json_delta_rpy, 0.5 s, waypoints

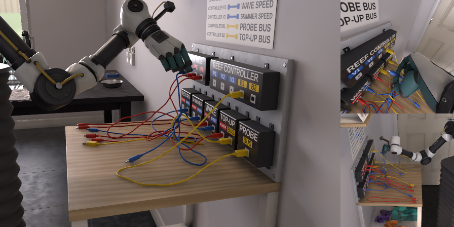R 468 -490 233, 40 -23 -89, -33 -94 9, 1, tips 19 34 107, 18 56 109, 7 45 62, -10 43 56, -22 42 51. Base. Camera -236 -1115 373, 69 67 -26, 70 -72 1

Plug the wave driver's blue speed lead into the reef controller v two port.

{"arm": {"position": {"x": 45.7, "y": -39.7, "z": -42.7}, "rotation": {"roll": 4.4, "pitch": -3.2, "yaw": -11.7}, "grip": 0.00, "thumb": {"thumb_x": 1.1, "thumb_y": 14.6, "thumb_z": -7.8}, "index": {"index_x": 3.5, "index_y": -14.9, "index_z": -10.3}, "middle": {"middle_x": 0.0, "middle_y": 0.1, "middle_z": 0.0}, "ring": {"ring_x": -0.2, "ring_y": -0.5, "ring_z": 0.5}, "little": {"little_x": 0.4, "little_y": 0.0, "little_z": 0.1}}}
